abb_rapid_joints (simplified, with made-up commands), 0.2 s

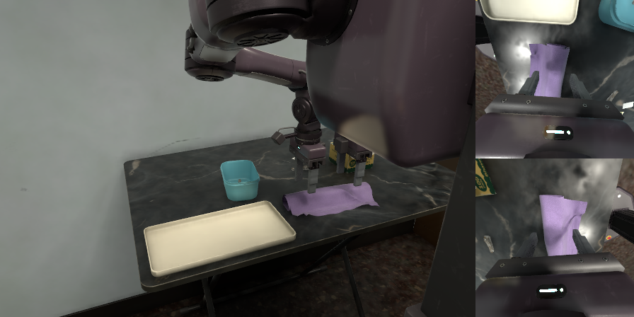R joints 71 45 -100 98 -68 -17 53, 426 -199 819, 0 0 -100, -100 3 0, 72. L joints 71 -1 -101 68 -73 -14 68, 435 -65 819, 0 0 -100, 100 -3 0, 62. Torso joints 787. Base. Camera -282 368 1272, 86 -29 -42, -33 -94 -3
T_ROB_R: MoveAbsJ [71.0,45.1,-100.4,98.3,-67.8,-16.6,52.8], v10, fine, tool0;
T_ROB_R: g_MoveTo 71.7;
T_ROB_L: MoveAbsJ [71.4,-1.4,-101.2,68.4,-73.2,-13.5,68.1], v10, fine, tool0;
T_ROB_L: g_MoveTo 62.4;
Set_torso [786.6];
Set_base [0.0,0.0,0.0];

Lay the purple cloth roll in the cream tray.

T_ROB_R: MoveAbsJ [68.5,43.6,-101.3,94.9,-64.8,-17.5,50.6], v150, fine, tool0;
T_ROB_R: g_MoveTo 68.7;
T_ROB_L: MoveAbsJ [69.9,-1.7,-102.2,66.6,-71.2,-14.0,66.5], v100, fine, tool0;
T_ROB_L: g_MoveTo 59.4;
Set_base [0.0,0.1,0.0];
